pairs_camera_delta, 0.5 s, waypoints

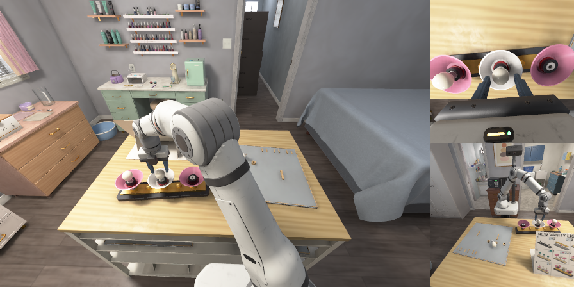R -247 117 710, 1 78 63, 100 -5 5, 53. Base. Camera 1514, 0 -78 -63

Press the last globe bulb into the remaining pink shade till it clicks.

position x=+92 y=-56 z=+19 rotation rx=-8.0 ry=-4.9 rz=-5.3 grip=+3 | base forward=+0 left=+0 turn_left=+0.0
